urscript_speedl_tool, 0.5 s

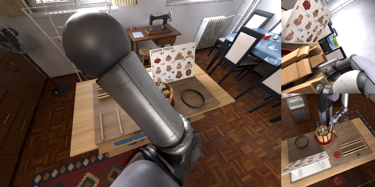R 37 471 358, 36 93 5, 75 -33 57, 4, tips 13 32 104, 20 49 105, 5 48 105, -8 30 54. Base. Head -46 53. Camera 684, 0 80 60, 100 0 0

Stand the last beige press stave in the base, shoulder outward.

speedl(in_tool([0.005, 0.000, 0.017, 0.00, -0.01, -0.04]), a=5)
rq_move(255)
set_thumb([0.000, 0.000, 0.000])
set_index([0.000, 0.000, 0.000])
set_middle([0.000, 0.000, 0.000])
set_ring([0.000, 0.000, 0.000])
set_base([0.000, 0.000, 0.000])
set_head([0.00, 0.00])
